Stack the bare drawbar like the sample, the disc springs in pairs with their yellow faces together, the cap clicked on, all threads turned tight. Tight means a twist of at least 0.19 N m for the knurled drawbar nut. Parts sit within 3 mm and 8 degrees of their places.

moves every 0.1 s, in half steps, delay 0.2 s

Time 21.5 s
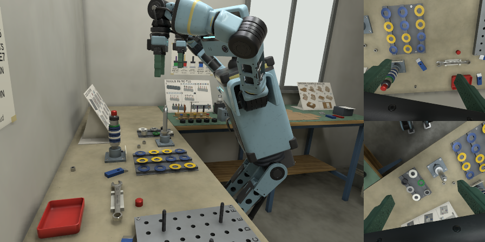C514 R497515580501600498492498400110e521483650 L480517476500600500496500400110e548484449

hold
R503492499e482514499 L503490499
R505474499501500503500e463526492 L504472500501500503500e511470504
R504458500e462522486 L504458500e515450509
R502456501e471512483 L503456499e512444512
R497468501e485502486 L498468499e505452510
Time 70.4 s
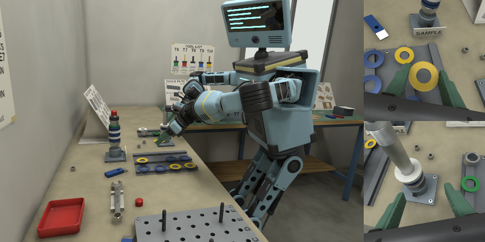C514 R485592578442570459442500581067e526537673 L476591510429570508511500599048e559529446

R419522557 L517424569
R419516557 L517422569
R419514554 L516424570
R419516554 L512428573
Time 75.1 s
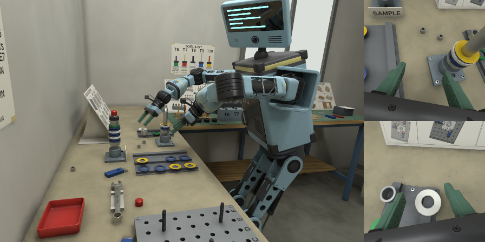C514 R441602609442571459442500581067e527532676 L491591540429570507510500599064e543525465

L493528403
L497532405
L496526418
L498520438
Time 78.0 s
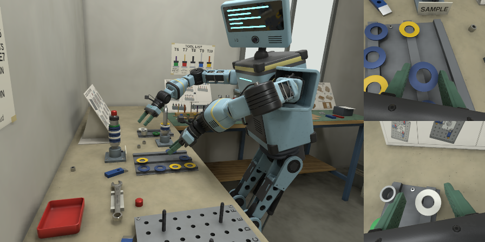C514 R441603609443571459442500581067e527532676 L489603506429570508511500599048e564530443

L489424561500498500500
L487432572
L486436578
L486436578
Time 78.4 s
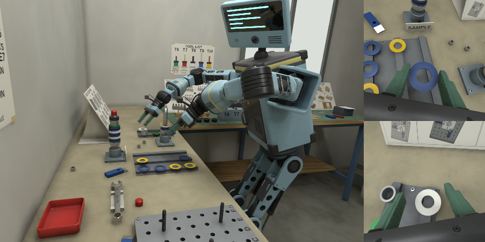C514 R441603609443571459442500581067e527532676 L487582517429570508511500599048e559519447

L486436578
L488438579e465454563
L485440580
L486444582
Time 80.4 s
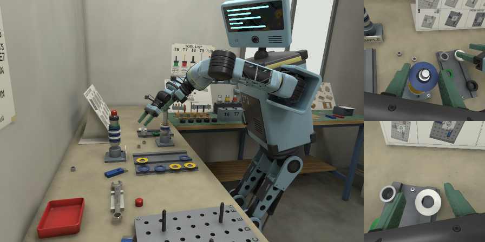C514 R441603609443571459442500581067e527532676 L478567563429570507511500599048e537507487

L500534500
L502538501
L500538500
L500540500
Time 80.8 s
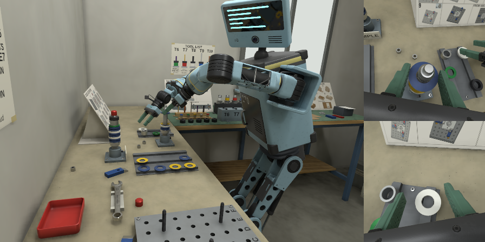C514 R441603609443571459442500581067e527532676 L478573563429570507511500599048e536510488

L500540500
L500538500
L501528498
L503518499500500500516
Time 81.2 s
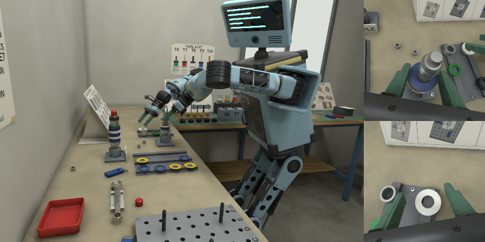C514 R441603609443571459442500581067e527532676 L478581563429570507511500599048e534516489

L502508501
hold
hold
hold
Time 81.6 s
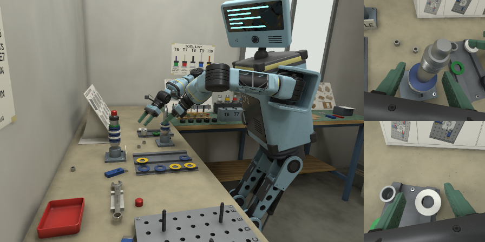C514 R441603609443571459442500581067e527532676 L478585563429570507511500599064e534519489

hold
L521496496
L543494491
L559500472e510488468
L562510451
R500500500 L542522430
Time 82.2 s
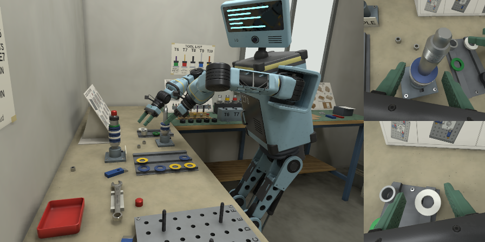C514 R441603609443571459442500581067e527532676 L483585562429570507511500599064e534518487

L514532415
L489536409
L472532411
L458526414
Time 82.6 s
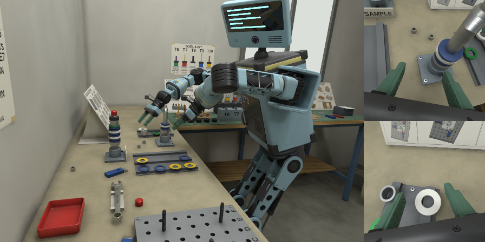C514 R441603609442571459442500581067e527532676 L492588551429570508511500599064e539519474

L450524416
L443520419
L441518423
L439516424
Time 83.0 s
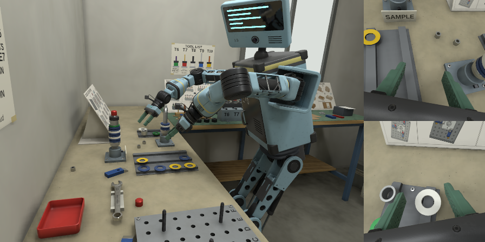C514 R441603609443571459442500581067e527532676 L483595529429570507511500599064e547522461

L440518422
L439518424
L439516426e504514493
L449512437e503512495
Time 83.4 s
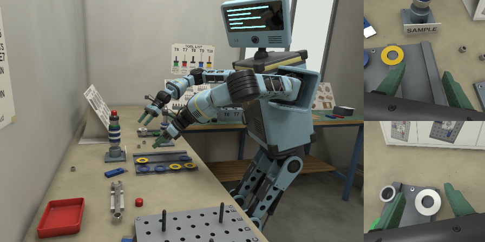C514 R441603609443571459442500581067e527532676 L472598514429570508511500599064e551523455

L462510451e500506500
L479504473e499502502
L495502492498500499500e499500502
hold
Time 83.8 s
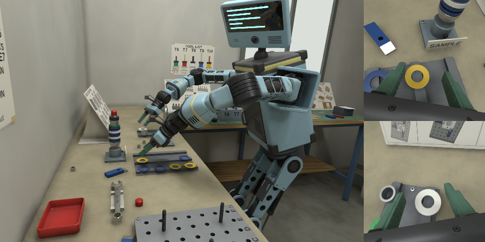C514 R441603609443571459442500581067e527532676 L459602498429570508511500599064e551525454

hold
L499524502
L501548503
L502550501
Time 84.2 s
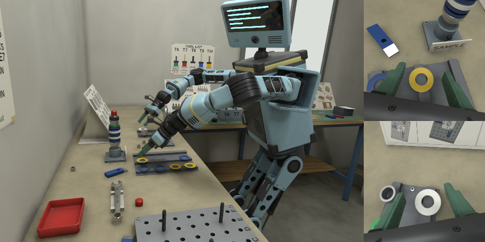C514 R441603609443571459442500581067e527532676 L458602497430571507511500599064e551525454

L500530500
L501516498
hold
hold
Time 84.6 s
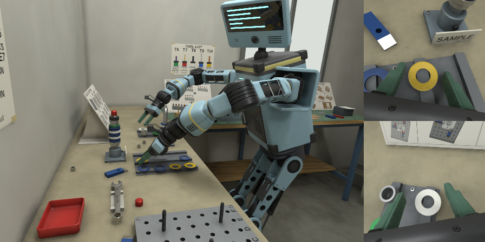C514 R441603609443571459442500581067e527532676 L458611497430571507511500599064e550531456

L500500500500500500471
hold
hold
hold
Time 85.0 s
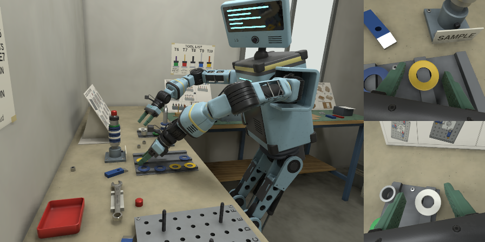C514 R441603609443571459442500581067e527532676 L458612497429571507511500599062e550532456

hold
hold
L501476503
L502450508
L505426519
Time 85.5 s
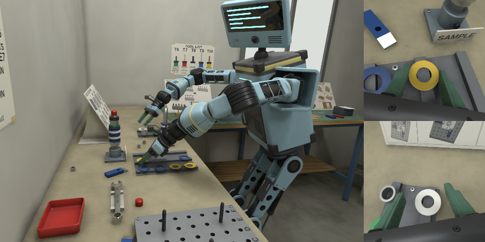C514 R441603609443571459442500581067e527532676 L458612497429571507511500599048e550532456

L511416537
L515412556
L520418568
L520420572
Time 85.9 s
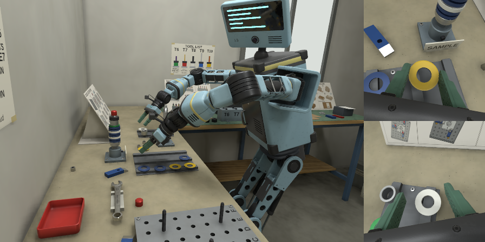C514 R441603609443571459442500581067e527532676 L459600500429570507511500599048e551522455

L520420572
L521422573
L521424573e490448536
L522424576e490448540
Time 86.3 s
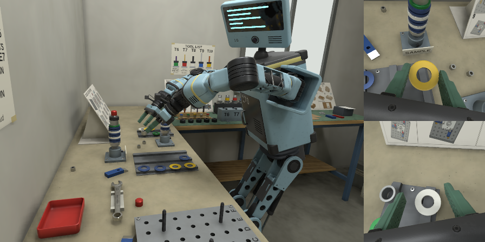C514 R441603609443571459442500581067e527532676 L464579517430571507511500599048e550511459

L523426579502500501500e491450542
L526442585
L526454593
L529474599
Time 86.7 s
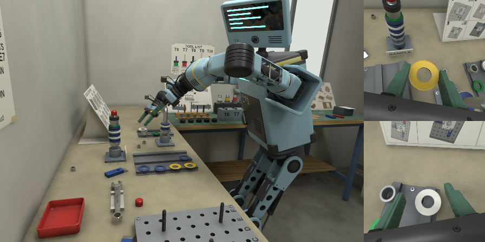C514 R441603609443571459442500581067e527533676 L469563533430571507511500599048e547500467

L531494600
L526506585
L519510562
L509508531e493496531
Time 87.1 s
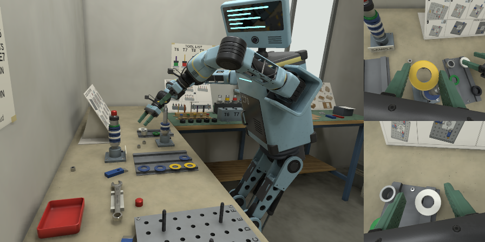C514 R441603609443571459442500581067e527533676 L475557552429570507511500599048e542496482

L502502508e501492510
L500498500e500500500
Le498504499
hold
